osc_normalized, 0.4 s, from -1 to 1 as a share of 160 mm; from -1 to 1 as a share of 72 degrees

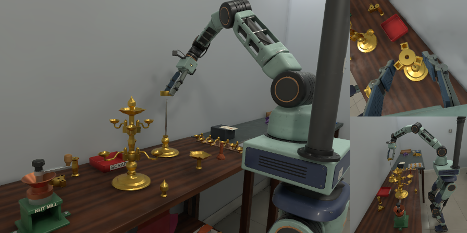R 636 -93 318, 22 51 -83, 92 -39 0, 63. Base. Camera -216 786 413, 67 -72 -18, -73 -68 3

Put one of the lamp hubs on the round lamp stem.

[0.001, 0.002, -0.067, 0.000, 0.000, 0.000, 0.22, 0.000, 0.000, 0.000]
